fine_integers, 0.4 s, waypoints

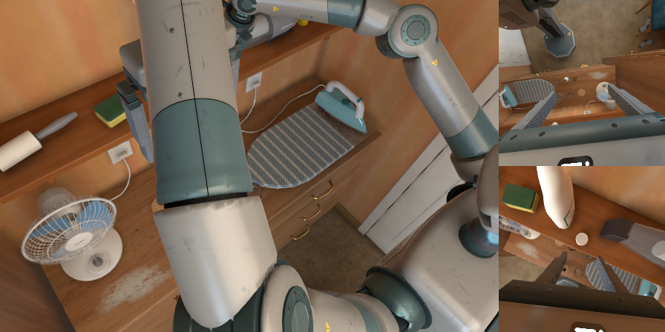R 760 68 1460, 29 9 -95, 27 -96 -1, 72. L 463 345 1697, 0 0 -100, 0 100 0, 128. Camera 167 517 2121, 38 -40 -83, -63 -77 8
76015,6788,146048,-30284,-4213,-4684,7238,46350,34527,169746,19,-31414,18,12800

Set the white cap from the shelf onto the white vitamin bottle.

81215,8780,139844,-30086,-4486,-5281,7239,46301,34578,169754,22,-31421,13,12800
